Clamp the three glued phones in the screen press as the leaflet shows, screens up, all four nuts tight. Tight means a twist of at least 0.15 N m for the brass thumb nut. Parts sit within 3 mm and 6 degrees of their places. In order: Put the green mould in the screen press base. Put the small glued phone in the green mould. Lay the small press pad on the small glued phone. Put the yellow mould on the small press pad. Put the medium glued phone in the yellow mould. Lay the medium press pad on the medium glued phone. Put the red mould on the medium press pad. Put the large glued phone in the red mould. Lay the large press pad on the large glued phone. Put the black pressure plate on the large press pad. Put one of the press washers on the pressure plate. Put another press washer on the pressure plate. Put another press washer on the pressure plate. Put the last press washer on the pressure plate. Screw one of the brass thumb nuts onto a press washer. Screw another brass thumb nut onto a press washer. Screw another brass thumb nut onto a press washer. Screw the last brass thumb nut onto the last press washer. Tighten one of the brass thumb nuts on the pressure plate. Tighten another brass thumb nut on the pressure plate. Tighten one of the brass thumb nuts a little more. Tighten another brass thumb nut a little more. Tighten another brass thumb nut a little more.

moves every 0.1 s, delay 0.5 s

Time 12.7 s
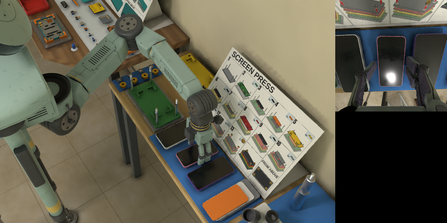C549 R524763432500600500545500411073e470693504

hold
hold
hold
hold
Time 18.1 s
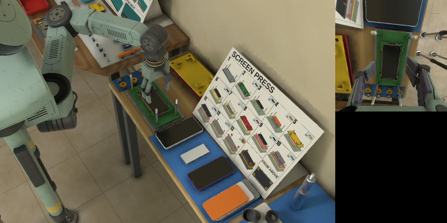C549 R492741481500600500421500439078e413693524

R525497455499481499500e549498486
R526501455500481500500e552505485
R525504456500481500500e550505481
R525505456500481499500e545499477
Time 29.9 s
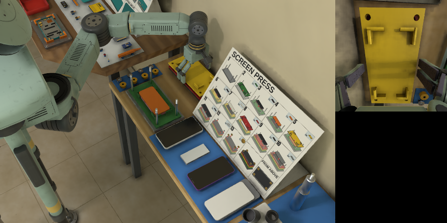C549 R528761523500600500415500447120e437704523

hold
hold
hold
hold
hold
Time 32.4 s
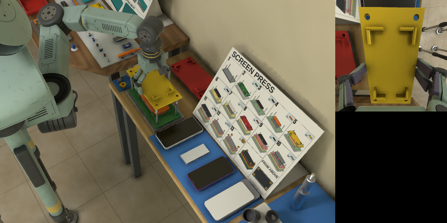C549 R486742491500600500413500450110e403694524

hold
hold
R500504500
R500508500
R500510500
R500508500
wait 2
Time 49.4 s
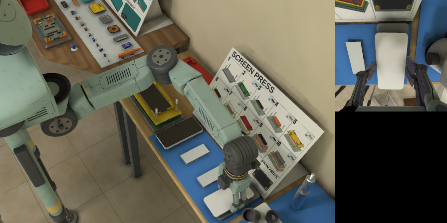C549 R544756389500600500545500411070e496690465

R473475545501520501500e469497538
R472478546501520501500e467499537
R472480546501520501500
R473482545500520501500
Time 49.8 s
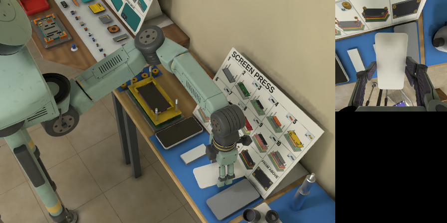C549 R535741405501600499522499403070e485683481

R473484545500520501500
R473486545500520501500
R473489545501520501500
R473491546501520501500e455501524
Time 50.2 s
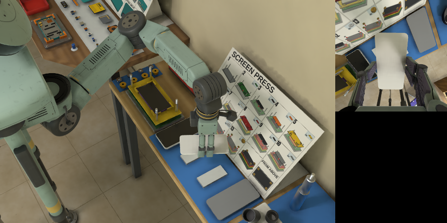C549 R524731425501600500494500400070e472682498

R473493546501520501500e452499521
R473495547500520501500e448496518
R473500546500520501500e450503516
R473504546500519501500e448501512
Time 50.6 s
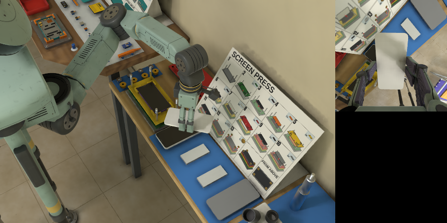C549 R513725444501600500465500406070e456686511

R474510545500519500500e447502508
R473516545501519500500e447505506
R474526542501519500500e450509504
R478534536500516501500e458512502
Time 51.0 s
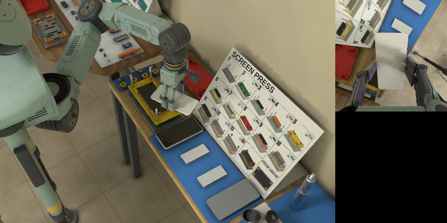C549 R503723461500600500443500418070e440685518

R484543527500512501500e470520503
R489548519500508500500
R495539509501504500500
R498526503
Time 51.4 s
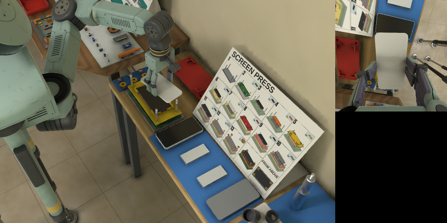C549 R491730482501600500420500440070e413688523

R499513500
hold
R501501500
R501500500
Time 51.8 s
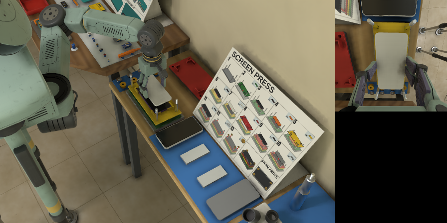C549 R486748491500600500413500451070e403698525

hold
hold
hold
R500504500
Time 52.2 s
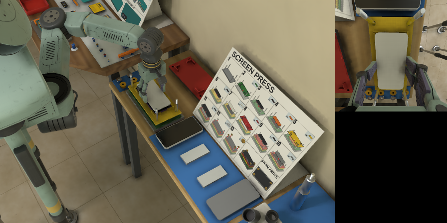C549 R486752491500600500413500451070e403699525

R501509500
R501511500500499500500
R500509500500499500514
R500505500500500500513
R500504501500500500500
hold
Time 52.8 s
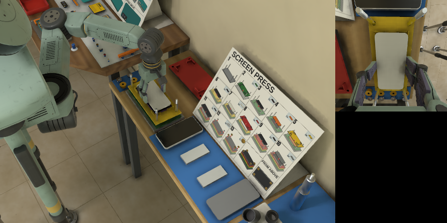C549 R487754491500600500413500451070e403700525

hold
hold
hold
hold
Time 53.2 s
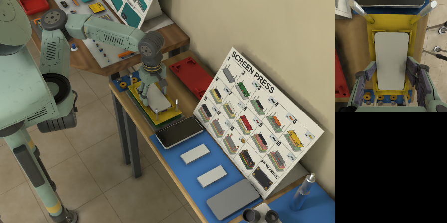C549 R487756491500600500413500450077e403701525

R502493501
R505486504
R514480512
R524480521500500500537
R533485529500499500500
R537493532
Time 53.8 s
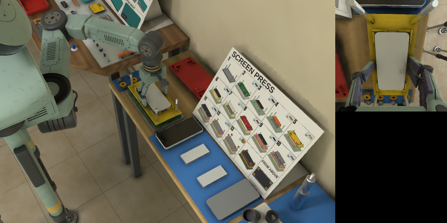C549 R487756491500600500413500450084e403701525

R538499534
R538503534
R538506534501499499500
R539510535
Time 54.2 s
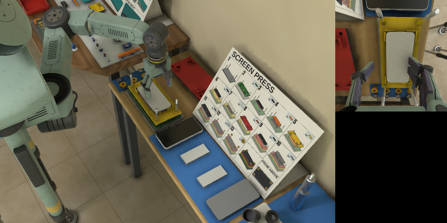C549 R493749496500600500413500450084e407698525

R537514532
R532517527501499500500
R522517518
R510515509
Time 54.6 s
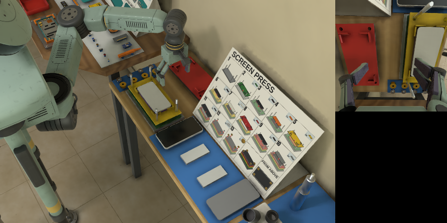C549 R510748511499600499414499449116e424698525

R503509504
hold
hold
R500501500
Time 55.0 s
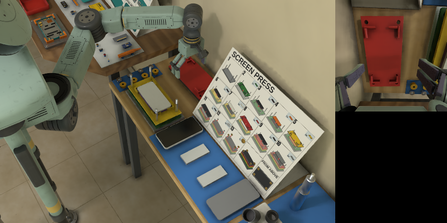C549 R525753523499600499415498448120e436701523

hold
hold
hold
R501493499
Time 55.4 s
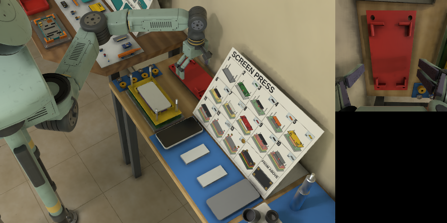C549 R527757524499600500415499448120e437702523

R502487498
R503490496
R503498494
R503507496
R501511498
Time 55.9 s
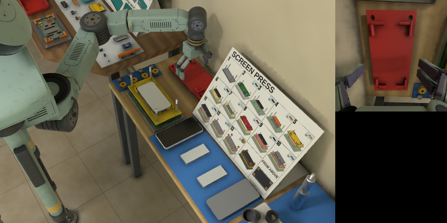C549 R527756524499600500415500448120e437702523

R500509500
hold
hold
R500501500
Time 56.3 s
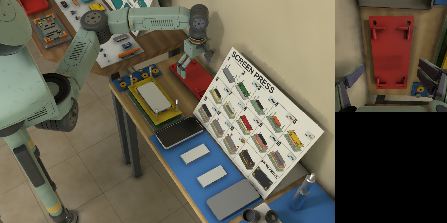C549 R528754522500600500415500448120e438701522

hold
hold
hold
R500504500
R500509500
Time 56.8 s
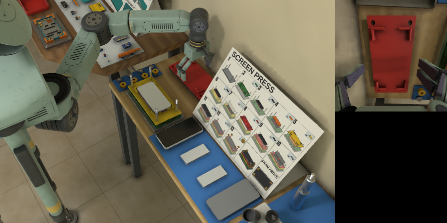C549 R528757522500600500415500448120e438702523

R500515500
R500517500
R500513500
R500508500
hold
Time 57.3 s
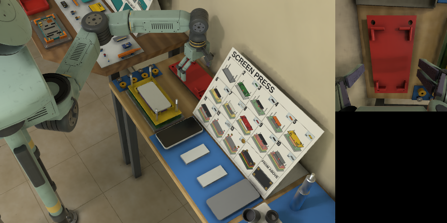C549 R528758522500600500415500448120e438703523

hold
R500500500500500499478
hold
R500500500500500500500
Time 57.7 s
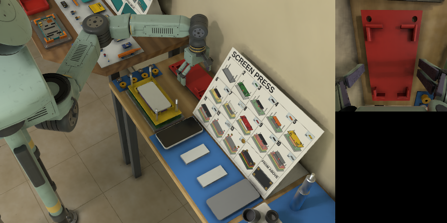C549 R528764522500600500415500448120e438706523

R500500500
hold
hold
hold
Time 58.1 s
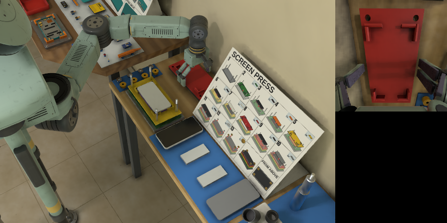C549 R528764522500600500415500448120e438706523

hold
R499491499
R496480497
R489466491
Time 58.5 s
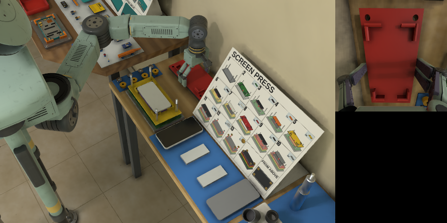C549 R528764522500600500415500448110e437706523

R480458484
R471458477500501500500
R465464472
R461471469499501501500e470487501
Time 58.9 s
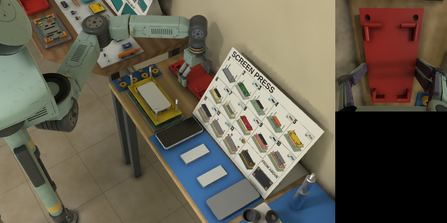C549 R528762522500600500415500448110e437704523

R459476467499501501500e467492501
R457481467499501501500
R456486466499501501500
R457496467499501501500
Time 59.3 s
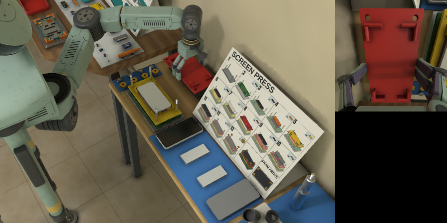C549 R518747515501600501414501448110e427695524

R460505469499501501500
R474512480499501501500
R488514490
R496510497
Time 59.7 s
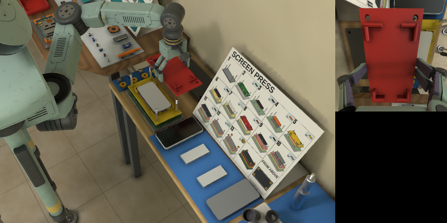C549 R501737502501600501414501449110e412692524

R499504499
hold
hold
hold
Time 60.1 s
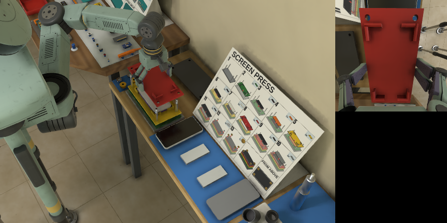C549 R487740492500600501413501451110e403694524

hold
hold
R500504499
R500508499
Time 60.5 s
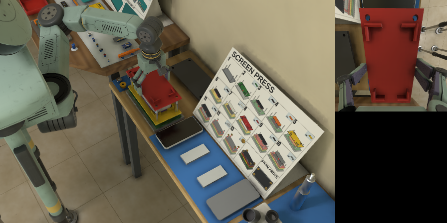C549 R486742491500600500413500451110e403694524

R500510500
R500508500
R500504500
R500501500
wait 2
R500508500
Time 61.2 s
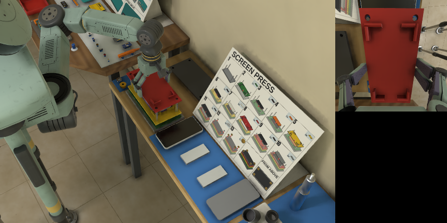C549 R486745491500600500413500451110e403696524

R500516500
R500523500
R499524500
R499519500
R500512500500500500514
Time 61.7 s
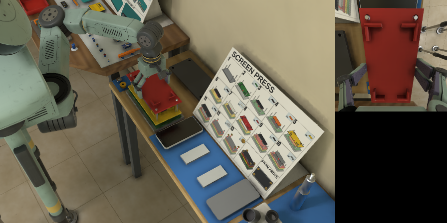C549 R486746491500600500413500451110e403697524

hold
R500502500
R500501500
hold
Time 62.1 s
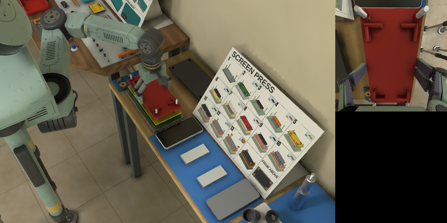C549 R486756491500600500413500451110e403701525

hold
hold
R500491500
R501480499500499500471
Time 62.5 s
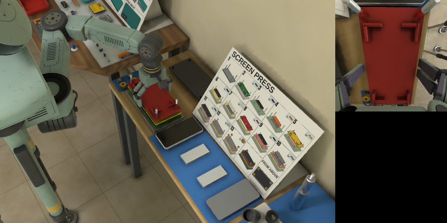C549 R486758491500600500413500451120e403702525

R503465495500495500500
R506455491500489500500
R511452485500481500500
R514457479500475500500
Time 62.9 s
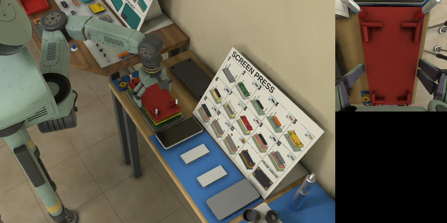C549 R486757491500600500413500451120e403702525

R516469476500471500500
R517478475500469500500
R516488475499469500500e525482493
R517494475499469500500e528495497
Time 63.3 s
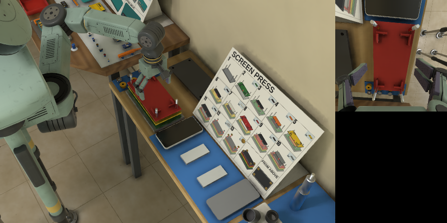C549 R489740487500600500422500438103e407691523

R517501475499469500500e531505500
R517505475500468500500e530504499
R517511474500468500500e532508499
R517517474500469499500e530504496
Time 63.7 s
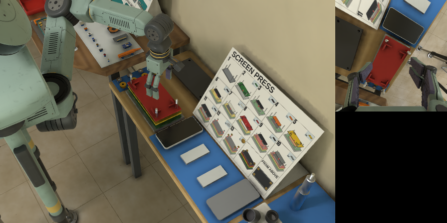C549 R495729477500600500456500410091e416679519

R517526474500468499500e531509497
R516533475500469500500e532514497
R514541479500475500500e527517499
R510544486500482499500
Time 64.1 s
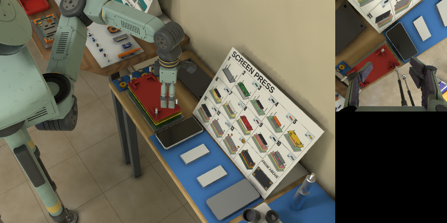C549 R502731466499600500500500400091e430680518

R504536493500490499500
R501525497
R500513500
hold
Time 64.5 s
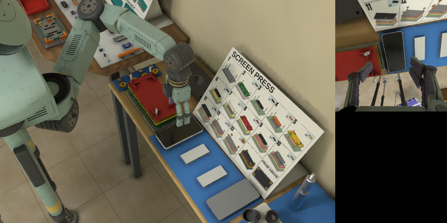C549 R509745455499600500542501409091e443685517

hold
hold
hold
R499505502
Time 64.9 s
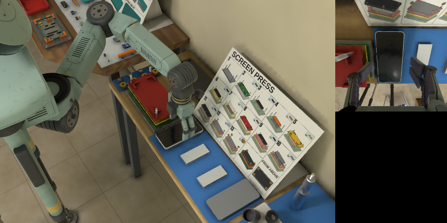C549 R510757453500600500550500413091e446689517

R498510503
R499514502
R500515501
R500513500
R500509500
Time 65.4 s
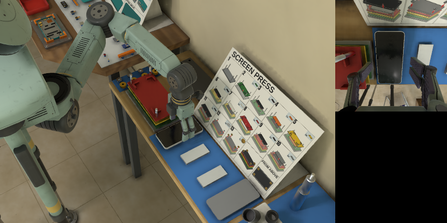C549 R510757454500600500549500413091e446689517

R500505501
hold
hold
R500500500499500500474
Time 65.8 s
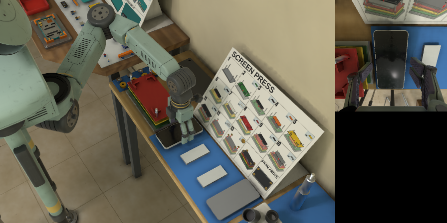C549 R509763454500600500549500413091e446692518

hold
hold
hold
hold
hold
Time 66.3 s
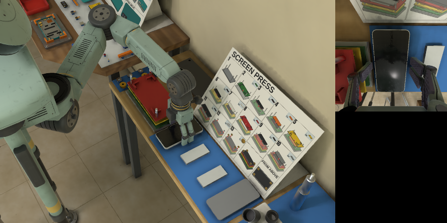C549 R509764454500600501549501413091e446692518

hold
hold
hold
hold
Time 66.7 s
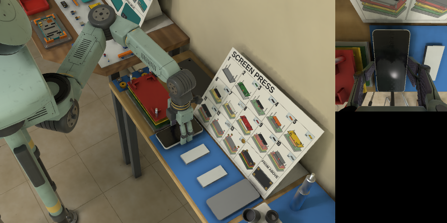C549 R509764454500600500549500413077e446692518

R500492500
R499482501500501500500
R498467503500503500500
R497455505500505500500
R495448507500508500500
